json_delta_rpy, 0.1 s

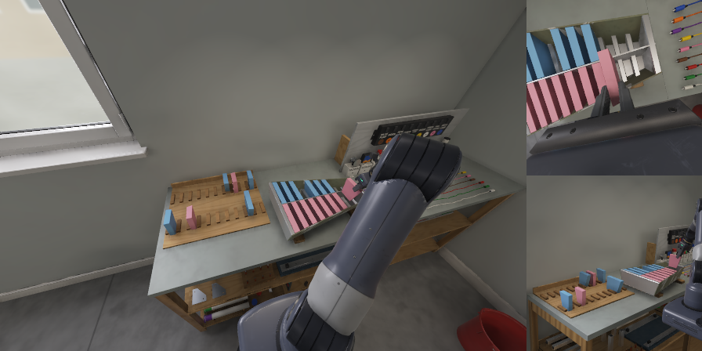R 443 -418 212, 39 0 -92, 1 -100 0, 18. Base. Camera 22 130 760, 73 -20 -65, -26 -97 0

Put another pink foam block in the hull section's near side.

{"arm": {"position": {"x": -0.1, "y": 0.1, "z": -10.0}, "grip": 0.15}}
